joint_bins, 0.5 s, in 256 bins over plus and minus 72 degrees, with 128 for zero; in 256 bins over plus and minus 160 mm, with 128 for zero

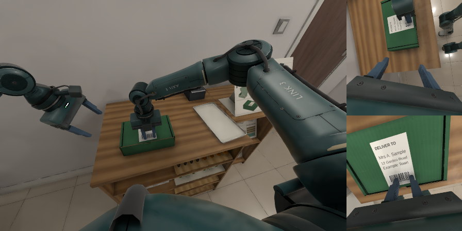R joints 102 11 -115 88 -77 68 -107, 460 -9 80, 0 0 -100, -2 -100 0, 28. L joints 93 56 -86 107 98 -72 -63, 480 178 189, 18 -36 -92, -88 36 -32, 80. Torso joints 364. Base. Head -15 42. Camera 110 -22 499, 72 -19 -67, -26 -97 0

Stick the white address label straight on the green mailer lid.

126 123 129 123 128 128 129 66 128 128 128 128 128 128 128 186 128 128 128 128 128 128
